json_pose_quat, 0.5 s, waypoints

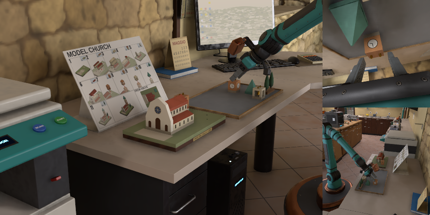R 441 -458 77, 56 -37 -74, 56 83 0, 54. Camera 693 1395 535, 4 -95 -31, -100 -4 -1
{"arm": {"position": [0.441, -0.458, 0.077], "rotation": [0.343, 0.271, 0.893, -0.105], "gripper": 0.054}}

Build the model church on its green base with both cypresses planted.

{"arm": {"position": [0.449, -0.464, 0.052], "rotation": [0.344, 0.271, 0.893, -0.105]}}
